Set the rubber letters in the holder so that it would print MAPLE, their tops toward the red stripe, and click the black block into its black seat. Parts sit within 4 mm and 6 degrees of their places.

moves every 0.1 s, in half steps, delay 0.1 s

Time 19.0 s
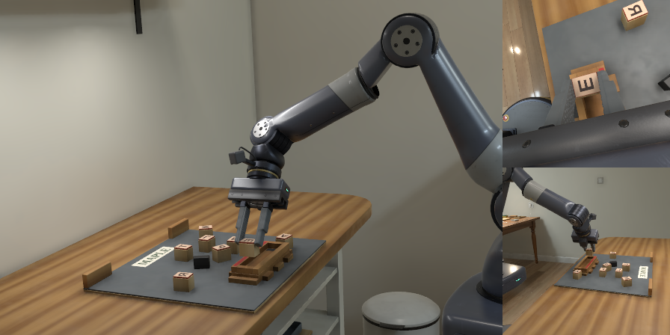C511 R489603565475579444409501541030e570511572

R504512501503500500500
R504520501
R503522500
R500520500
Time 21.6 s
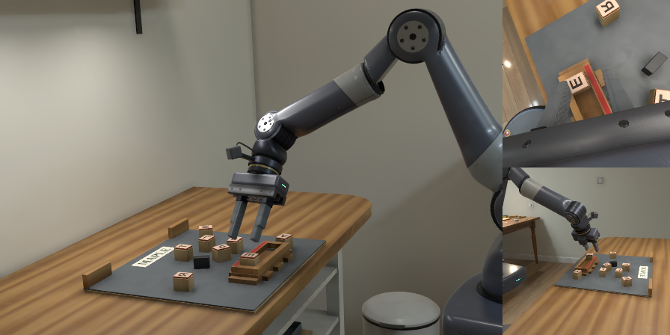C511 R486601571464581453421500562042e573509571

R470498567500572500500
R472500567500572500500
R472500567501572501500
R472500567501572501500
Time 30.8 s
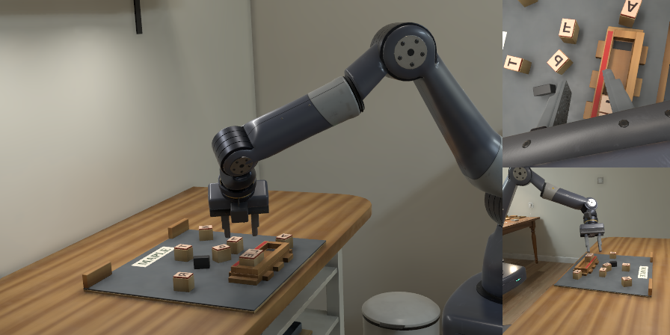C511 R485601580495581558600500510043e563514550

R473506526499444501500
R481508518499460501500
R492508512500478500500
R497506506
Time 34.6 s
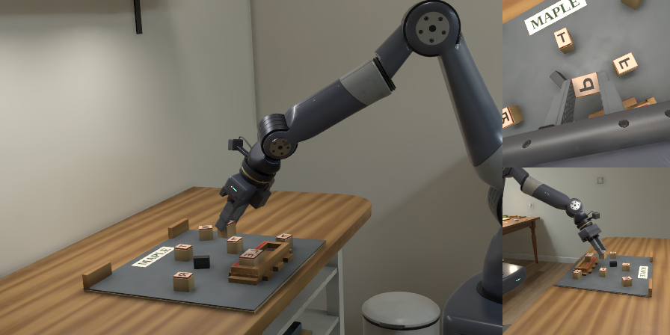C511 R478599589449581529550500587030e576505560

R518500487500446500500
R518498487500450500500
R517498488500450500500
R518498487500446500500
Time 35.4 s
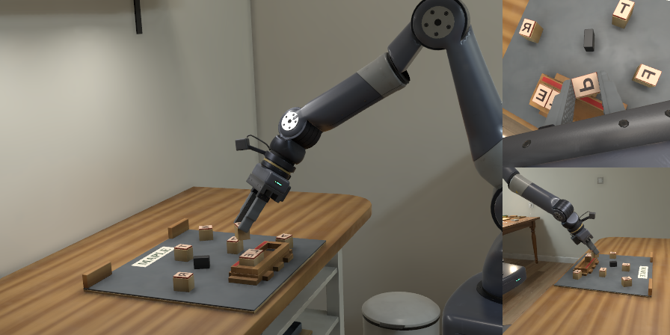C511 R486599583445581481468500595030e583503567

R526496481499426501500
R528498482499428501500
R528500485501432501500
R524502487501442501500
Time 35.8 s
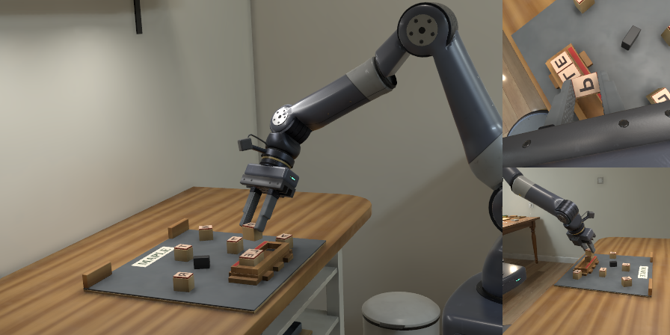C511 R492599579462581455423500564030e579506573

R517506491500460500500
R511512494499478499500
R506518497500492500500
R503518500500498500500
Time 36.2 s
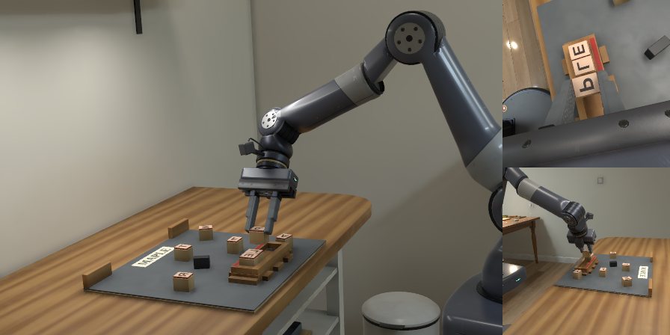C511 R495601577476581446409500541030e574510576

R503512500
hold
hold
hold
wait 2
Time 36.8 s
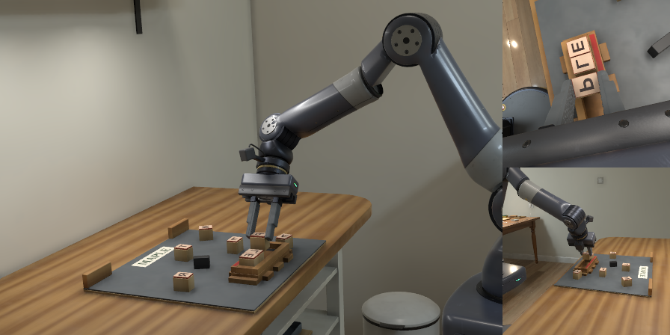C511 R495604577476581446409500541030e573511576

hold
R501500499501500501500
R501502499
R503506497503500500500
R501512496
R503516497
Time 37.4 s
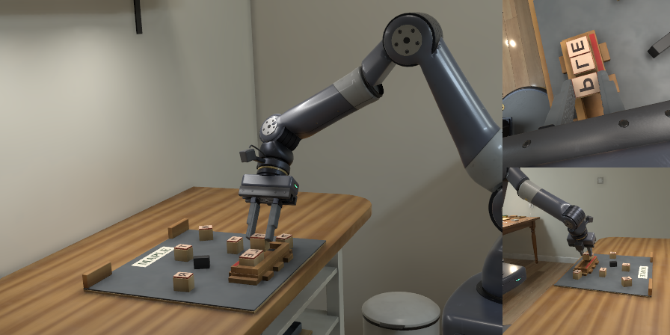C511 R495605577476581447409499541030e573510576

R503518500
R501516501
R501512499
R500506497
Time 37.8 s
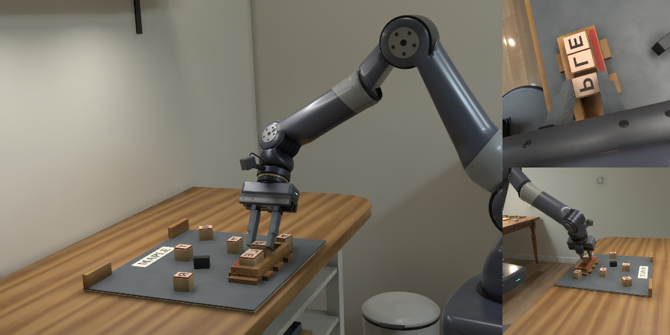C511 R495609577476582448409499541030e571512577

R500502494
R500500494
R500498497
hold
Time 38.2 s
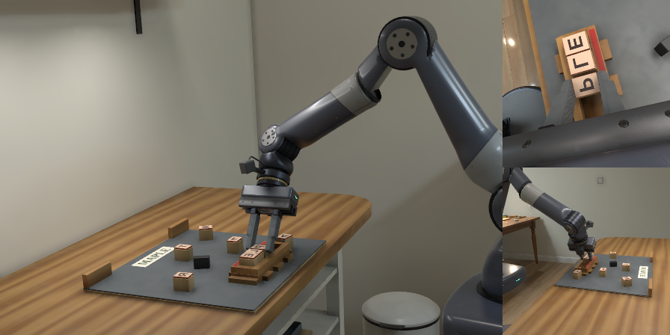C511 R494610576476582448409499541030e570512576

R501498499
hold
hold
R501498501500500500512
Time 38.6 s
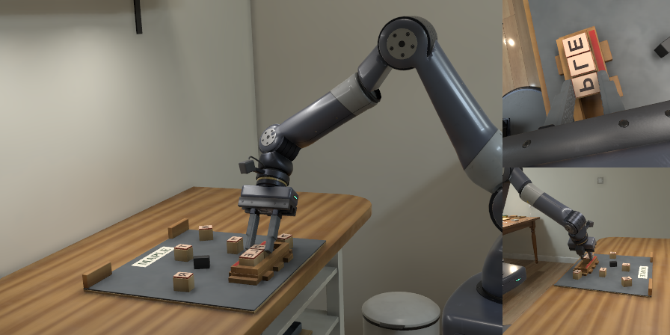C511 R494610575476582448409499541030e570512576

hold
hold
hold
R503498500
R503490500
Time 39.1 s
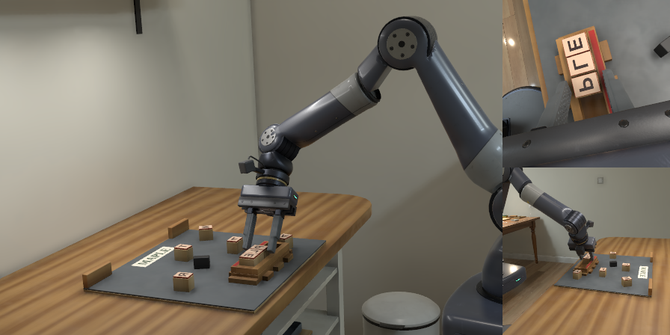C511 R494610576476582448409499541042e570512576

R503478500
R501462501500502500500
R504456504500508500500
R509468514500526500500
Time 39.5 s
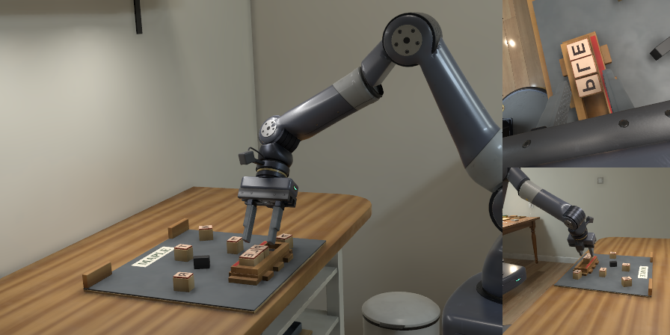C511 R494604576475582448409499543042e572510575

R515486522501544499500
R521496530501558499500
R525498537501568499500
R527500539501572499500
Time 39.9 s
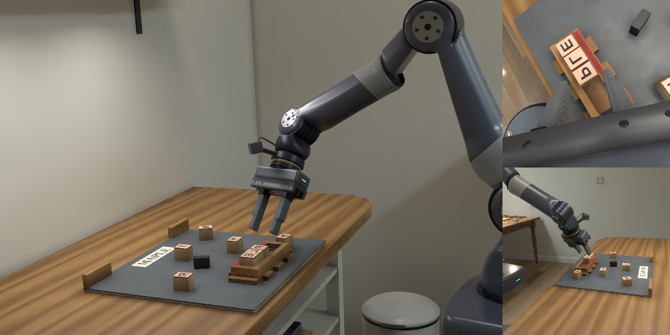C511 R498601581459582461430500572042e582505572

R527500539501572499500
R527500542501574499500
R527500542501572499500
R525500537500568497500
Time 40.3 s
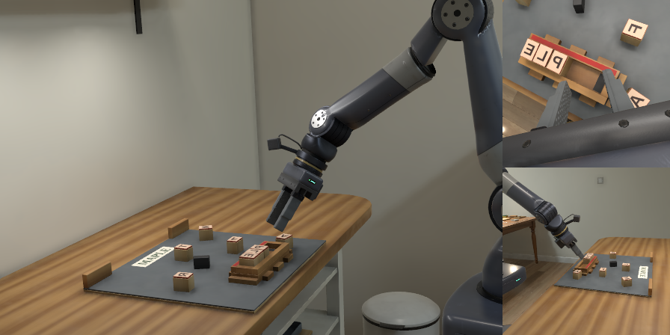C511 R503601590445583489479500598042e593500567

R525500535500566497500
R525500535499560499500
R522500529500554500500
R521502528500552500500
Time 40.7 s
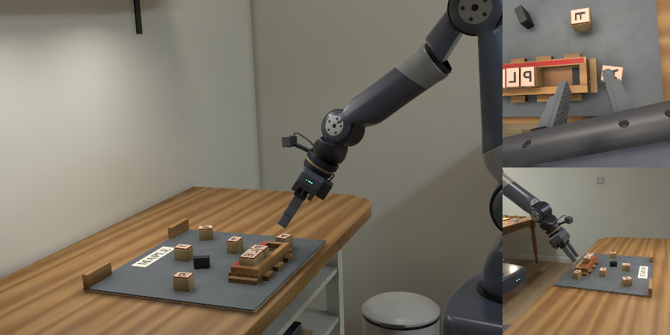C511 R509601597446583514526500597042e599498563

R519504523499546499500
R518508522499540499500
R510508515500524500500
R506506508500510500500
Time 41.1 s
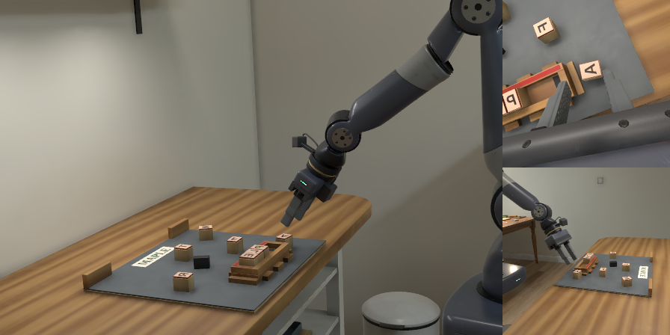C511 R512602602453583530554501584042e599498561

hold
R501500501
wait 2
R499504501501502499500
R494508503
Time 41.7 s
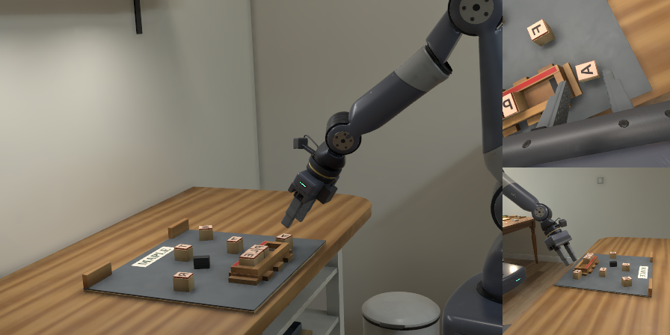C511 R512603603454583531556501583042e598498562

R488520507
R483532512501500501500
R481538515
R482536513
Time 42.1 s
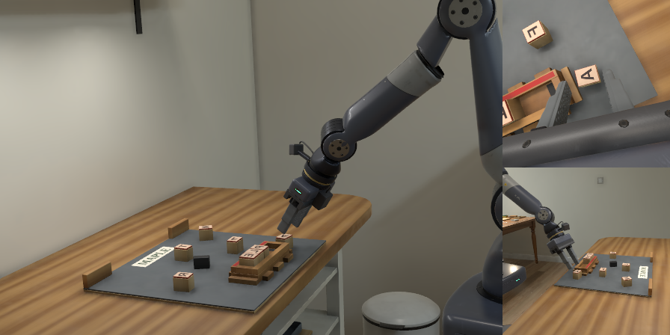C511 R510608604455583532557499582042e593499564

R488524510
R495512506
R499504501
hold
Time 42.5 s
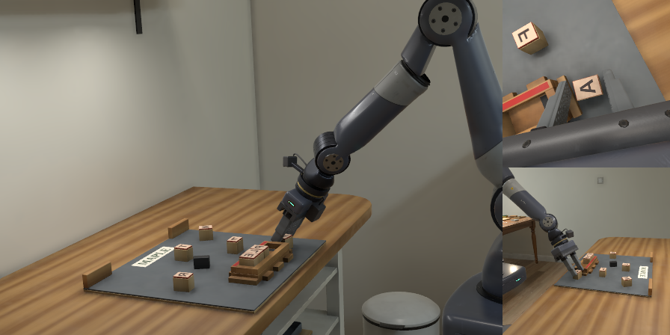C511 R507613606454583532557499582042e586502566

hold
hold
R501498501500500500477
hold
hold
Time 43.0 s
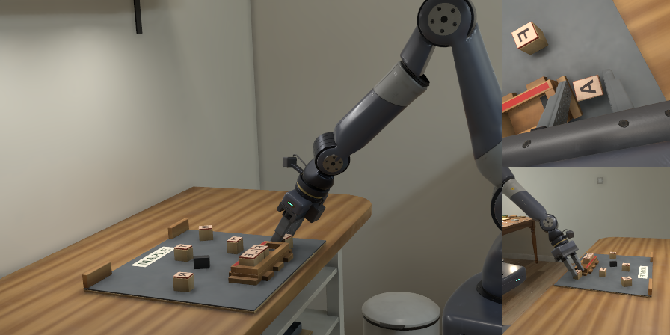C511 R506614606454583532557499582040e586502566

hold
hold
hold
R503494500
R501484499
